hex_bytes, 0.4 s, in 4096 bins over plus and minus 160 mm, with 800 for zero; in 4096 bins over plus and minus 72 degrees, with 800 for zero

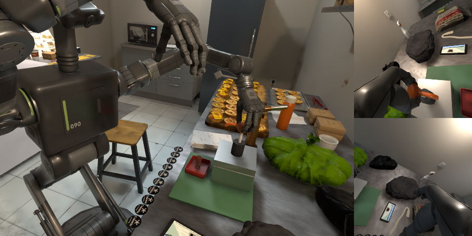R 9 105 466, 0 100 0, 78 0 -62, 96, tips 15 -12 123, 21 106 124, 4 106 125, -13 107 122, -28 104 102. L 264 365 665, 0 100 0, -32 0 95, 24, tips 15 -26 124, 24 -65 126, 6 -65 125, -10 -43 56, -22 -42 51. Base. Camera 606, 3 46 89, 100 -7 0

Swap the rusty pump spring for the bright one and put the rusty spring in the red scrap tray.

80080080080080080000080080080080080080080080080080080080080080080080480587180E800800E9F8067AC7D38028347ED8008287ED800800800800800800800800800
